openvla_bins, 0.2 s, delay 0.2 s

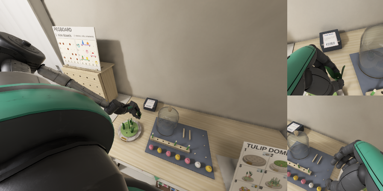R 400 111 236, -40 64 66, 29 -59 75, 30, tips 15 24 125, 21 69 126, 4 70 125, -12 70 122, -28 72 109. L -30 135 635, 46 75 48, -21 61 -76, 3, tips 17 -33 124, 16 -58 126, 6 -44 66, -10 -42 59, -22 -40 54. Base. Head 42 38. Camera 715, 0 -78 -62

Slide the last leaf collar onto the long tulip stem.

128 128 128 128 128 128 80 128 128 128 128 128 128 128 128 128 128 128 128 128 128 128 103 129 141 126 127 129 0 128 126 127 128 130 127 128 128 127 128 128 127 127 128 127 128 128 128 128 128
